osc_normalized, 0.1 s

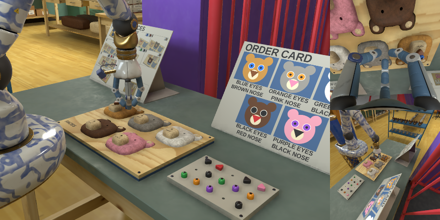R 468 20 87, 1 0 -100, 61 80 1, 18, tips 0 -17 146, 15 8 146, -15 9 147. Base. Camera -158 -793 488, 64 66 -38, 72 -69 0

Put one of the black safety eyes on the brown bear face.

[-0.037, -0.185, -0.007, -0.007, 0.007, -0.145, 0.74, 0.000, 0.000, 0.000, 0.000, 0.000, 0.000, 0.000, 0.000, 0.000, 0.000, 0.000, 0.000]
